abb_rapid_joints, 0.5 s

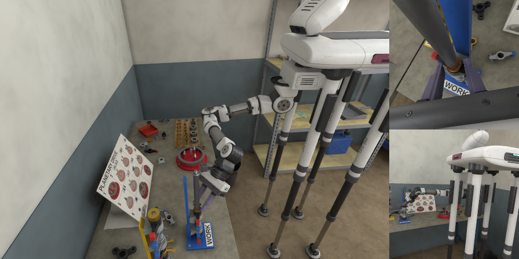R joints 1 77 -87 110 -142 78 66, 626 490 198, 51 48 -71, 69 -73 0, 33. Torso joints 655. Base. Camera 590 980 845, 8 -84 -54, -100 -7 -3
MoveAbsJ [0.6,77.1,-86.7,110.0,-141.6,78.4,66.4], vmax, fine, tool0;
g_MoveTo 32.9;
Set_torso [655.1];
Set_base [0.0,0.0,0.0];

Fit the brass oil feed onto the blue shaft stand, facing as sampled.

MoveAbsJ [7.6,76.2,-87.8,127.1,-142.8,86.5,72.4], vmax, fine, tool0;
g_MoveTo 45.9;
